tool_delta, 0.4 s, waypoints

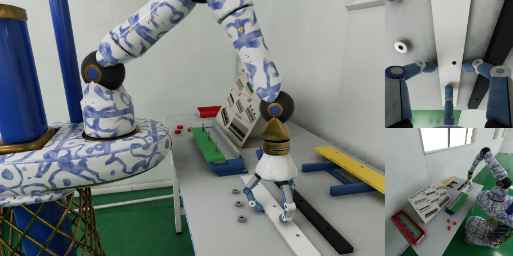R 184 398 565, 2 100 -10, 94 -5 -34, 56, tips 0 -36 137, 31 18 137, -31 18 137. Base. Camera 406, -1 30 95, 100 4 0

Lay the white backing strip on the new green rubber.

R500500502500500500501t500500501i500500500m500500500
